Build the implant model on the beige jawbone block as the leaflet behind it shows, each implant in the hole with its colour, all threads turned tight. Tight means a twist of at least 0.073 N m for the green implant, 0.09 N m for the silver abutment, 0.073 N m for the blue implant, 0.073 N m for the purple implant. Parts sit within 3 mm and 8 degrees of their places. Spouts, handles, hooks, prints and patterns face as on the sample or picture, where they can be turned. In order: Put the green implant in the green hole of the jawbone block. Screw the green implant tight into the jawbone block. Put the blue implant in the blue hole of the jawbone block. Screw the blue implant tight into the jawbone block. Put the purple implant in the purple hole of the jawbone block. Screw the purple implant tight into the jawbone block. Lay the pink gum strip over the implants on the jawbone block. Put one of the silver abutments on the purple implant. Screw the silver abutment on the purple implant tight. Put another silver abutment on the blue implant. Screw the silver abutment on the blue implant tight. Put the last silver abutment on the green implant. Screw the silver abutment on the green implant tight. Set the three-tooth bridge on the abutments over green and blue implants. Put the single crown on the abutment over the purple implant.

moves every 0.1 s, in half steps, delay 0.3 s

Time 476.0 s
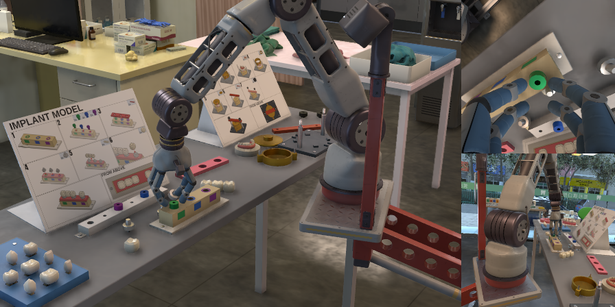C522 R460692651494599513409500459025t518480646i518520647m482520647r482480647e531569671

R510502503500576500500t500511496i500487495m500489495r500511495
R514500502500602500500t500519493i500476490m500479490r500521490
R514500499500616500500t500522491i500471486m500475487r500525487
R515500496501620502500m500483491r500517491
R512500493501608502500t501522490i500471486m500483491r500517491
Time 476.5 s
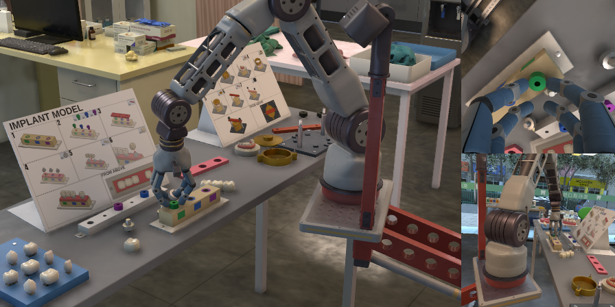C522 R461692651497599514402500481020t518482646i518518646m482514645r482487645e530570671

R508500494500590500500
R505500493500568500500
R502500496500548500500i500472486
R501500494500536500500
R499500496500534500500
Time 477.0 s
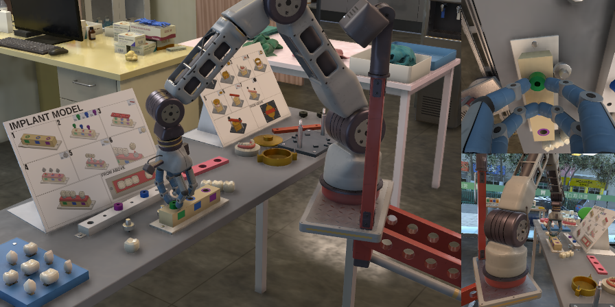C522 R465693650510599510429500570017t518483646i518516646m482505642r482495642e527571671

R499500496500534500500
R499500496501534502500
R499500496501532502500
R499498496498532501500
R498500497498528501500
